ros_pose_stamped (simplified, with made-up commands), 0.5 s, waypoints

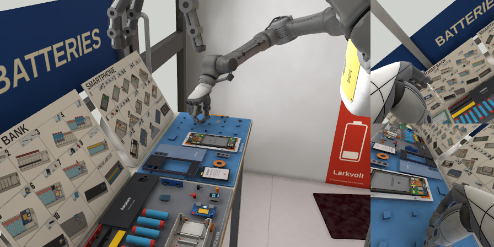R 580 -184 880, -13 12 -98, 53 85 4, 0, tips 18 40 123, 19 61 124, 7 48 70, -11 45 62. L 483 505 1346, 0 0 -100, -100 0 0, 104, tips 9 10 133, 25 -112 135, 6 -113 135, -11 -113 131. Base. Camera 299 1016 1464, 25 -87 -43, -96 -27 -1
right_pose: {position: {x: 0.5800, y: -0.1838, z: 0.8799}, orientation: {x: -0.272, y: -0.958, z: -0.040, w: 0.078}}
right_gripper: {position: 0.0000}
right_thumb: {thumb_x: 0.0179, thumb_y: 0.0403, thumb_z: 0.1226}
right_index: {index_x: 0.0192, index_y: 0.0611, index_z: 0.1237}
right_middle: {middle_x: 0.0072, middle_y: 0.0475, middle_z: 0.0697}
right_ring: {ring_x: -0.0109, ring_y: 0.0448, ring_z: 0.0617}
left_pose: {position: {x: 0.4832, y: 0.5055, z: 1.3459}, orientation: {x: 0.707, y: -0.707, z: 0.000, w: 0.001}}
left_gripper: {position: 0.1037}
left_thumb: {thumb_x: 0.0088, thumb_y: 0.0099, thumb_z: 0.1331}
left_index: {index_x: 0.0249, index_y: -0.1125, index_z: 0.1348}
left_middle: {middle_x: 0.0065, middle_y: -0.1126, middle_z: 0.1353}
left_ring: {ring_x: -0.0114, ring_y: -0.1133, ring_z: 0.1313}
base: {forward: 0.0000, left: 0.0000, turn_left: 0.000}

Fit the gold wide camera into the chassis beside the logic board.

right_pose: {position: {x: 0.5800, y: -0.1838, z: 0.8839}, orientation: {x: -0.279, y: -0.956, z: -0.042, w: 0.077}}
right_thumb: {thumb_x: 0.0189, thumb_y: 0.0472, thumb_z: 0.1195}
right_index: {index_x: 0.0200, index_y: 0.0554, index_z: 0.1211}
right_middle: {middle_x: 0.0072, middle_y: 0.0485, middle_z: 0.0677}
right_ring: {ring_x: -0.0110, ring_y: 0.0464, ring_z: 0.0599}
left_pose: {position: {x: 0.4833, y: 0.5058, z: 1.3457}, orientation: {x: 0.707, y: -0.707, z: 0.000, w: 0.001}}
base: {forward: 0.0000, left: 0.0001, turn_left: 0.000}
